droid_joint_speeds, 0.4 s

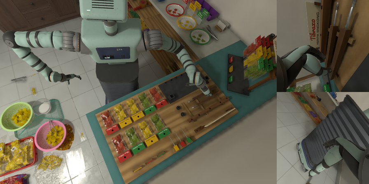R joints -29 95 -35 122 -81 41 40, 63 -379 711, 1 0 -100, -50 87 -1, 81, tips 13 -10 103, 18 89 104, 3 90 105. L joints -19 46 29 117 34 -90 34, 285 645 852, -28 61 -74, -91 -41 0, 32, tips 13 -17 105, 18 -62 105, 4 -61 105. Torso joints 220. Base. Camera 655 73 1749, -40 7 -91, 8 100 4

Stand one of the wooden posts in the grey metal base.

[0.00, 0.00, 0.00, 0.00, 0.00, 0.00, 0.00, 0.00, 0.000, 0.000, 0.000, 0.000, 0.000, 0.000, 0.000, 0.000, 0.000, 0.00, -0.09, -0.17, -0.15, -0.28, 0.26, 0.01, 0.73, 0.000, -0.013, 0.000, 0.000, 0.012, 0.000, 0.000, 0.012, 0.001, 0.000, 0.000, 0.000, 0.000]
